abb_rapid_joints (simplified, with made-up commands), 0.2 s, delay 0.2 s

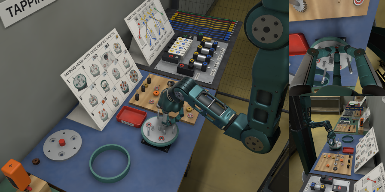R joints 0 -18 122 -13 -66 -160, 341 -25 61, 1 0 -100, -94 33 -1, 11, tips 0 -14 150, 12 7 151, -12 7 150. Torso joints 827. Base. Camera -31 573 846, 47 -56 -68, -77 -64 -1
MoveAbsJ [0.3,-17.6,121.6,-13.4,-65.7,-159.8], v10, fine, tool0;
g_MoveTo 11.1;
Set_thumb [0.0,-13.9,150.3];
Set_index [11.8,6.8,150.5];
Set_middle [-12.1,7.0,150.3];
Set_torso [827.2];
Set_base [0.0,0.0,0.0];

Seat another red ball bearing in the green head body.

MoveAbsJ [-0.3,-16.8,122.0,-13.5,-67.3,-159.5], v30, fine, tool0;
g_MoveTo 0.0;
Set_thumb [0.0,-5.9,146.4];
Set_index [-0.2,-0.2,143.5];
Set_middle [-1.1,0.0,143.4];
Set_base [0.2,0.0,0.0];
